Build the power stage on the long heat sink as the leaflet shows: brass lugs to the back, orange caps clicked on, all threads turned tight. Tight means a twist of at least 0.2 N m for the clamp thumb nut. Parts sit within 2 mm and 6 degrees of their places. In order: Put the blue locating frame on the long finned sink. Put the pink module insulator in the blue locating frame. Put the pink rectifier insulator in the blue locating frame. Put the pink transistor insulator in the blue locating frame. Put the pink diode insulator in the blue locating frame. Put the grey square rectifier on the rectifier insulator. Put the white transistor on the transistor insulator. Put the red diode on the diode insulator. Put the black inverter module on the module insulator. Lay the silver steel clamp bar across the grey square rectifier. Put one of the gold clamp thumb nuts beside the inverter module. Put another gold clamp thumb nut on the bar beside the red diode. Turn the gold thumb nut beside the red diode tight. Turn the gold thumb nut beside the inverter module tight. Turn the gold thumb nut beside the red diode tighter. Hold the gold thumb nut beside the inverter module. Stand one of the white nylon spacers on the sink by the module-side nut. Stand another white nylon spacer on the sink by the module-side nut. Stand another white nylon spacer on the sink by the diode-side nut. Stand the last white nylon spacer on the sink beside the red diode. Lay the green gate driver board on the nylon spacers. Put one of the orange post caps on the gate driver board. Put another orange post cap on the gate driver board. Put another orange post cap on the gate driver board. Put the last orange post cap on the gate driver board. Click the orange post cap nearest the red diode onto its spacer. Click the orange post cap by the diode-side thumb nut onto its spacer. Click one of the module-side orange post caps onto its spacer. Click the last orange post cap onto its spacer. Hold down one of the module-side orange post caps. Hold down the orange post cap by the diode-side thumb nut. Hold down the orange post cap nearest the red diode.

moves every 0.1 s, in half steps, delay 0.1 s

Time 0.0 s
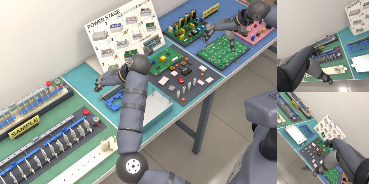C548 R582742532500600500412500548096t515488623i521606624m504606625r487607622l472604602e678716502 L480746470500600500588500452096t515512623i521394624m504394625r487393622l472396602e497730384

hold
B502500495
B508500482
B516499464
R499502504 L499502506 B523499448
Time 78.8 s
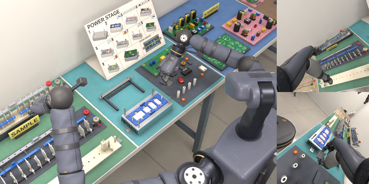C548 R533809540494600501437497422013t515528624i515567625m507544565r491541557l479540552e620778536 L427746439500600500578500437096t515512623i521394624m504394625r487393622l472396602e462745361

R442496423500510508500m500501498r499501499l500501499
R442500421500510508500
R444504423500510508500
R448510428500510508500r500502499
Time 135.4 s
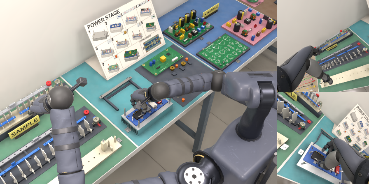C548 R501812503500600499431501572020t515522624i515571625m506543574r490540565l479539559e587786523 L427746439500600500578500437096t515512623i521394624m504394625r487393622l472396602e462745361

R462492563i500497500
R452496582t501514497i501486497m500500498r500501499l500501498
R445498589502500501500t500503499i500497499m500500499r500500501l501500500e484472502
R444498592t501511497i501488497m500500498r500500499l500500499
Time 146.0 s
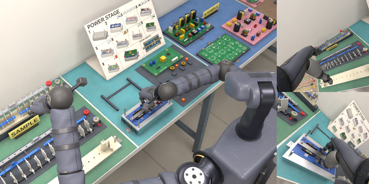C548 R511816510504600507432498573011t515528624i515566626m506544568r490541561l478540557e595778530 L427746439500600500578500437096t515512623i521394624m504394625r487393622l472396602e462745361

R500478500498490500500r500501503l500500502
R504464509498484500500m500500504r500500502
R512454524498478500500l501500501
R522458550498474500500r500499501e558466529
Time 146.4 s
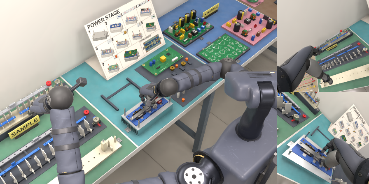C548 R512810512503600506424498565011t515528624i515566626m507543574r490541564l478540559e599775533 L427746439500600500578500437096t515512623i521394624m504394625r487393622l472396602e462745361

R535474578498472500500r500499501
R544488596498472500500l500499501
R545496602498474500500r500499501
R545498600498474500500
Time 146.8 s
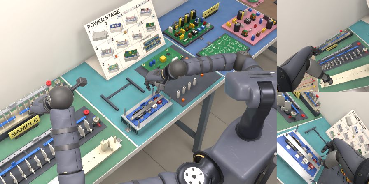C548 R520806531502600505413499549011t515528624i515566626m507543574r490540566l479539559e618770538 L427746439500600500578500437096t515512623i521394624m504394625r487393622l472396602e462745361

R544500598498472500500
R545500600498472499500
R543500603498472500500
R543500601498472500500
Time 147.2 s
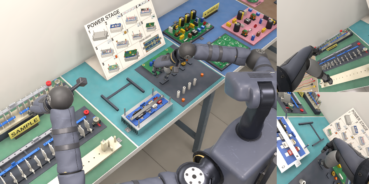C548 R528806549502600504406500533011t515528624i515566626m507543574r490540566l478539560e629769539 L427746439500600500578500437096t515512623i521394624m504394625r487393622l472396602e462745361

R545500600498472500500
R544506598498472500500
R542514599500472500500e496496501
R540528589500472500500
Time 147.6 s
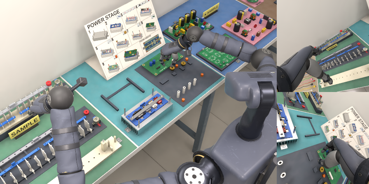C548 R539807573500600502401500511011t515528624i515566626m507543574r490540566l478539560e634768539 L427746439500600500578500437096t515512623i521394624m504394625r487393622l472396602e462745361

R533544576500472500500
R524558556498472500500
R515560536498474499500
R509552519500474498500
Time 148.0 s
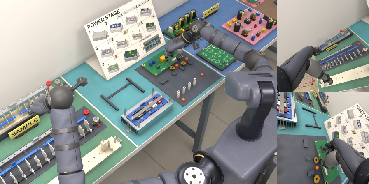C548 R544818586500600500400500491011t515528624i515566626m507543574r490540566l478539560e626772538 L427746439500600500578500437096t515512623i521394624m504394625r487393622l472396602e462745361

R504538507500472500500
R502522501500478500500
R500510500
hold
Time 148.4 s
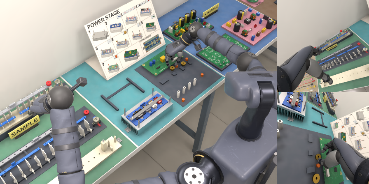C548 R544824587500600499403500476011t515528624i515566626m507543574r490540566l478539560e620773538 L427746439500600500578500437096t515512623i521394624m504394625r487393622l472396602e462745361

hold
hold
R502510501t500493500i500506500
R502522501
R500526500
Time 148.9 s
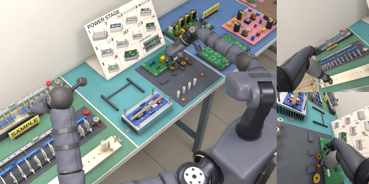C548 R545826587500600500403500477018t515523624i515570626m507543574r490540566l478539560e619774537 L427746439500600500578500437096t515512623i521394624m504394625r487393622l472396602e462745361

R500520500t500498500
R500514498502498500500
R500510500
R500506500
